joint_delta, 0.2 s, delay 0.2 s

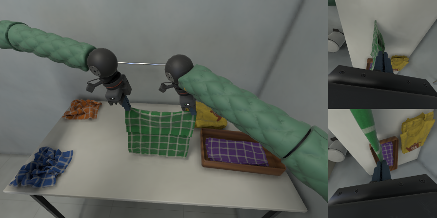R joints 88 44 -82 114 -111 103 -46, 758 -189 325, 29 -24 -93, 90 40 18, 3. L joints 104 40 -98 125 84 -77 18, 651 52 327, 25 -11 -96, 90 39 18, 2. Torso joints 709. Base. Camera 265 -315 745, 68 36 -64, 48 -88 2

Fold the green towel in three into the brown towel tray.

R522544516469509493431503 L519424520431529485502498 B500500500
